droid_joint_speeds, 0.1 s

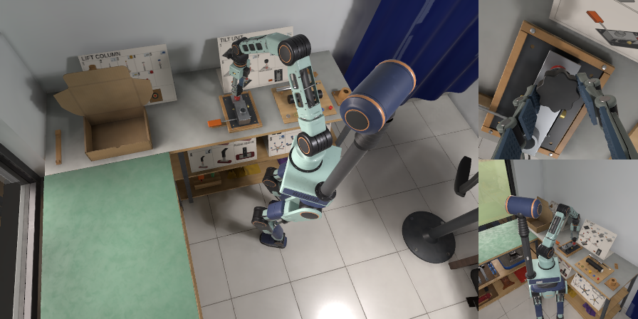R joints 44 37 7 94 -6 49 -18, 444 -340 121, 1 -1 -100, -29 -96 1, 50. Torso joints 358. Base. Camera 188 743 1392, 9 -47 -88, -96 -29 6

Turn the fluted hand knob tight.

[-0.30, 0.01, -0.45, -0.02, 0.44, 0.02, 1.63, 0.73, 0.000, 0.000, 0.000, 0.00]
